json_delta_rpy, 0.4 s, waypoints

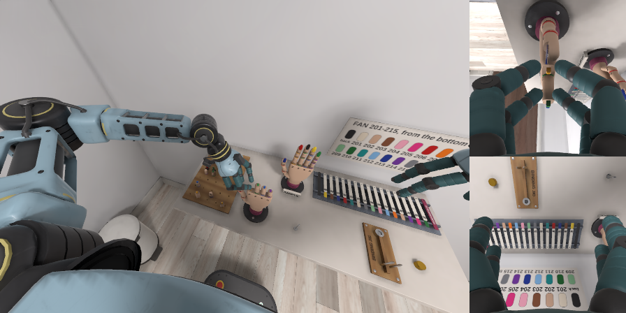R 419 -329 316, 0 0 -100, 0 100 0, 112, tips 19 -66 131, 19 66 131, -19 66 131, -19 -66 131. L 395 84 180, 2 -51 -86, 100 2 2, 13, tips 19 15 131, 19 -15 131, -19 -13 131, -19 13 131. Base. Camera 128 25 617, 63 22 -75, 33 -94 0

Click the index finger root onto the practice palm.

{"right": {"position": {"x": -0.2, "y": -0.2, "z": 0.0}}, "left": {"position": {"x": -3.5, "y": 27.5, "z": 6.2}, "rotation": {"roll": -1.5, "pitch": -0.2, "yaw": 2.8}, "grip": 0.14, "thumb": {"thumb_x": 0.0, "thumb_y": 2.8, "thumb_z": 0.0}, "index": {"index_x": 0.0, "index_y": -2.4, "index_z": 0.0}, "middle": {"middle_x": 0.0, "middle_y": -4.0, "middle_z": 0.0}, "ring": {"ring_x": 0.0, "ring_y": 3.6, "ring_z": 0.0}}, "base": {"forward": -0.1, "left": 0.0, "turn_left": 0.0}}
